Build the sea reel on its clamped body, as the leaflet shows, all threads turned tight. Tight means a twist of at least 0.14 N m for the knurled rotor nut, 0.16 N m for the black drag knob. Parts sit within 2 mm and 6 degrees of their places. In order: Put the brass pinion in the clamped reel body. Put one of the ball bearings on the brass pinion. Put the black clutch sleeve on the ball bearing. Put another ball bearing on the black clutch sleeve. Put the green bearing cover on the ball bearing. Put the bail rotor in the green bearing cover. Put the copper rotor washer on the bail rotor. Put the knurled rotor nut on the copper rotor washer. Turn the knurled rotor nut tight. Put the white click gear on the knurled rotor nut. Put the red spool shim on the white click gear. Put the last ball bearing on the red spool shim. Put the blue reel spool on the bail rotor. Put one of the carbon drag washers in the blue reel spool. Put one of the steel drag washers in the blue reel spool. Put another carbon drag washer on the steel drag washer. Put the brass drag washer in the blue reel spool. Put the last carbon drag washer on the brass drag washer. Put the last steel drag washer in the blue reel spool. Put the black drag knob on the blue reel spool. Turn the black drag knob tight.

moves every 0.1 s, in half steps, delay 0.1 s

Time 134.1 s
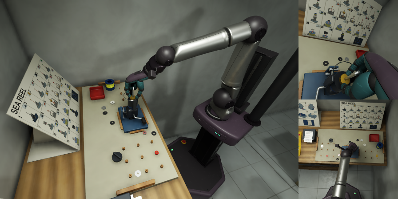C540 R496615391497600493407500536010t514530624i515565625m506544563r490541557l478541551e606537409

R501498498503554503500t500499500i499500500m500499501r500500501l500500501
R500498500502528501500t500497500i500503500
R500498500
hold
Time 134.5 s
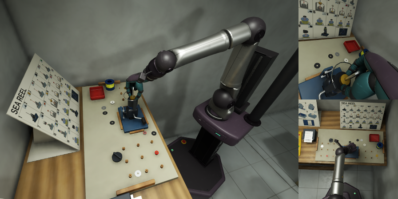C540 R495614391494600495417498556013t514528624i515567625m506543564r490541558l478541552e604537407

Rt501498500i500499500m500500501r500500501l500499501
Ri500499500m500500505r500498503l501499504
Ri500501500m500500506r500498503l500500503
Ri500501500m500502505r500498503l500500503
